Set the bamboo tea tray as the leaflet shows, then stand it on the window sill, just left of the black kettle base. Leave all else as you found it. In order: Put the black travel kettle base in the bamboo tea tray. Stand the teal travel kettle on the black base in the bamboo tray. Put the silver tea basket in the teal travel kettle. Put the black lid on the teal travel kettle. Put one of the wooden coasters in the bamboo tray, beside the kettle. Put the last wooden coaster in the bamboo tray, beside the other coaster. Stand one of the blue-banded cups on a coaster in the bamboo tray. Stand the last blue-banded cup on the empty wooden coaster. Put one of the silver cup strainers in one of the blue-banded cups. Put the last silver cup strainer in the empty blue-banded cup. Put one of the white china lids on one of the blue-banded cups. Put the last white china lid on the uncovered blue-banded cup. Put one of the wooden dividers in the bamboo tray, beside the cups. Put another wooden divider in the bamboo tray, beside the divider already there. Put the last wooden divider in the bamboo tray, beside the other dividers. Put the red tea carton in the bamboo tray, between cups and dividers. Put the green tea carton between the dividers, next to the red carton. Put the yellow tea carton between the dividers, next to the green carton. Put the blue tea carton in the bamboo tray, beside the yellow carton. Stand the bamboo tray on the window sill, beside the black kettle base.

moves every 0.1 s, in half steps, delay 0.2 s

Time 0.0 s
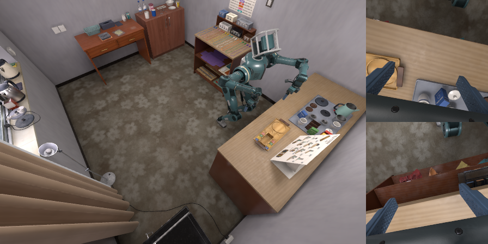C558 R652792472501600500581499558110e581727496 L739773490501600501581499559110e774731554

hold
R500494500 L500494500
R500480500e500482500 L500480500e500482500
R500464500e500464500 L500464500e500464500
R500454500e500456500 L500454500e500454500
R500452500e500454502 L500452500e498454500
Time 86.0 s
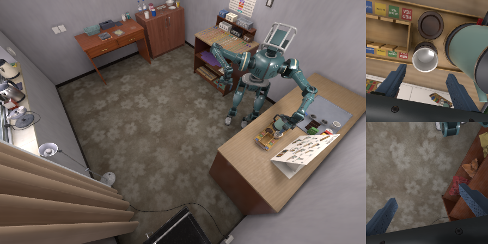C558 R595777524501600500595499470110e572712595 L716791410501600498582500557072e761735470

L595462502
L602478505498500498500
L604488507498500498500
L604496509498500498500e575496532
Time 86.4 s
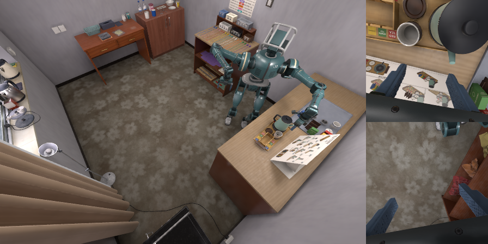C558 R595777524501600500595499470110e572712595 L736782411502600497582500557072e778732474

L603500511498500498500e569496532
L601506514497500496500e566500537
L603510515497500496500
L604510517498500498500
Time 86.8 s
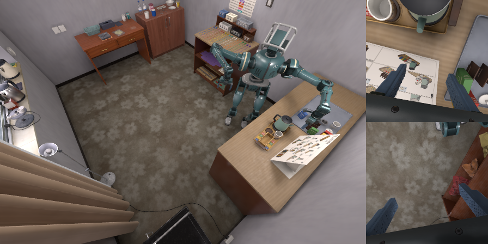C558 R595777524501600500595499470110e572712595 L759782414504600495582500557072e794731482

L602514520498500498500
L602516520498500498500
L600518520498500498500
L600520520498500498500
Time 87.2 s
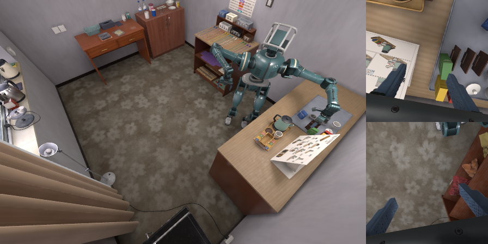C558 R595777524501600500595499470110e572712595 L781785418505600493582500557072e807734491

L598522522498500498500
L600522522495500497500
L600524522
L598524522498498498500
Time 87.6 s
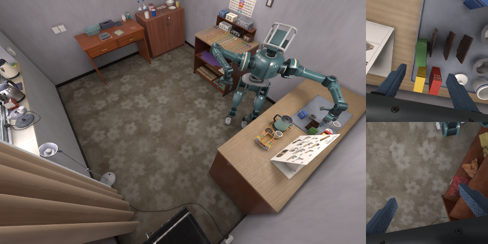C558 R595777524501600500595499470110e572712595 L803790423506599490582500557072e816737501

L598524522498498498500
L598526522498500498500
L600528520495500497500
L598530520
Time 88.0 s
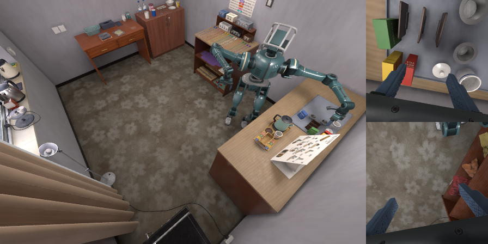C558 R595777524501600500595499470110e572712595 L825795428507599489582500557072e821739509

L596528518498500498500
L589526515498500498500
L579524515496500499500
L560520511
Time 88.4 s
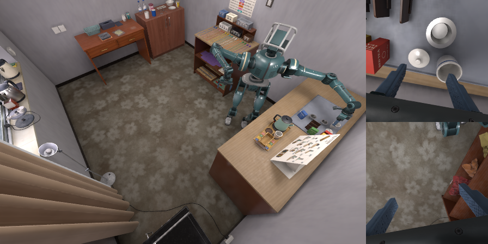C558 R595777524501600500595499470110e572712595 L846801432509599487582500557072e822740511

L544514508
L520506501500500498500
L506502499
L500500500
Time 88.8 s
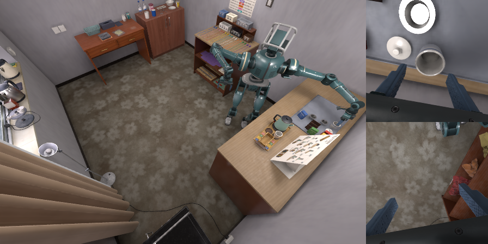C558 R595777524501600500595499470110e572712595 L856804434509598485582501557072e821741510

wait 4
L498502500
hold
hold
hold
